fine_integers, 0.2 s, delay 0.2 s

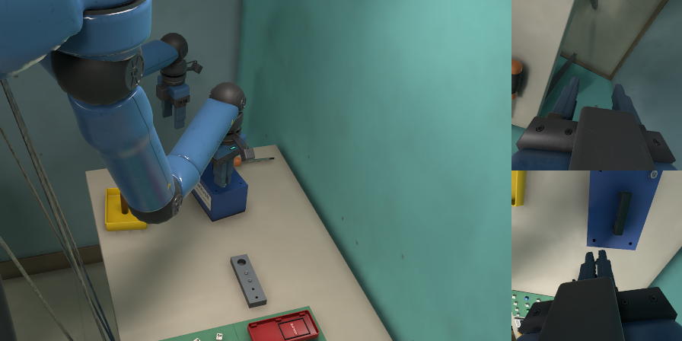R 470 10 137, 0 0 -100, 99 15 0, 8. L 551 360 76, 0 0 -100, 1 100 0, 55. Base. Camera -215 -873 1076, 52 58 -63, 79 -61 9
47025,1019,13710,20473,23779,-37,798,55065,35995,7602,-140,-31410,2,5495,0,0,0

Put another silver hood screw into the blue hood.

47733,11358,15044,17629,25953,7,0,55071,36003,7590,-140,-31409,16,5495,-6,-3,2
